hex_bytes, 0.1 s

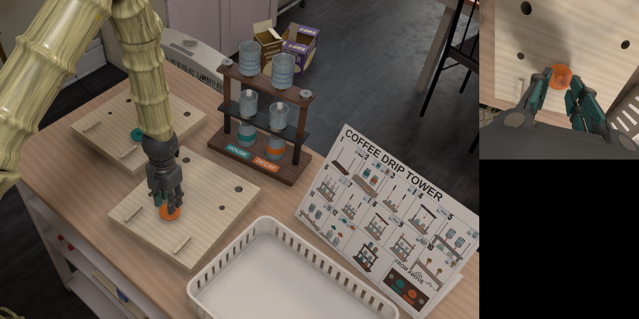R -176 1135 861, 0 100 0, 82 0 -57, 35. Base. Camera 2089, 1 75 67, 100 -2 0

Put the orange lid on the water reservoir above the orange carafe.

80280281C800800800B0E800800800
